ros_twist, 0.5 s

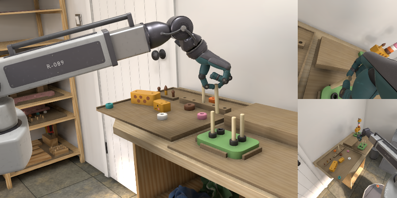R 696 -140 164, 1 0 -100, 96 -28 1, 0, tips 18 36 104, 19 58 104, 7 33 70, -8 28 65, -17 31 57. Base. Camera 102 -1016 447, 37 89 -27, 91 -40 -6

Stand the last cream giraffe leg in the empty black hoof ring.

twist: {linear: {x: -0.022, y: -0.062, z: -0.048}, angular: {x: 0.00, y: 0.00, z: -0.24}}
gripper: {position: 0.000}
thumb: {thumb_x: 0.000, thumb_y: 0.000, thumb_z: 0.000}
index: {index_x: 0.000, index_y: 0.000, index_z: 0.000}
middle: {middle_x: 0.000, middle_y: 0.000, middle_z: 0.000}
ring: {ring_x: 0.000, ring_y: 0.000, ring_z: 0.000}
little: {little_x: 0.000, little_y: 0.000, little_z: 0.000}
cmd_vel: {linear: {x: 0.000, y: 0.000}, angular: {z: 0.000}}
